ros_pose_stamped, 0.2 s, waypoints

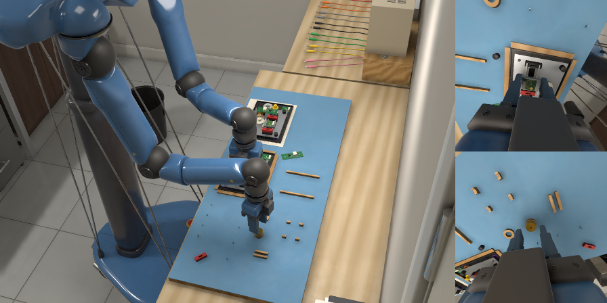R 502 -239 70, -1 0 -100, -26 -97 0, 36. L 414 -48 73, 0 0 -100, -100 0 0, 39. Base. Camera 821 -1246 1400, -26 67 -70, 95 30 -7
right_pose: {position: {x: 0.5021, y: -0.2386, z: 0.0702}, orientation: {x: -0.991, y: 0.131, z: 0.003, w: 0.000}}
right_gripper: {position: 0.0360}
left_pose: {position: {x: 0.4138, y: -0.0479, z: 0.0727}, orientation: {x: -0.707, y: 0.708, z: 0.000, w: 0.000}}
left_gripper: {position: 0.0390}
base: {forward: 0.0000, left: 0.0000, turn_left: 0.000}

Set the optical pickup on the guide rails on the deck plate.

right_pose: {position: {x: 0.5023, y: -0.2386, z: 0.0669}, orientation: {x: -0.991, y: 0.130, z: 0.001, w: 0.000}}
left_pose: {position: {x: 0.4131, y: -0.0474, z: 0.0694}, orientation: {x: -0.706, y: 0.708, z: 0.000, w: -0.001}}
left_gripper: {position: 0.0331}
base: {forward: 0.0001, left: -0.0001, turn_left: 0.000}
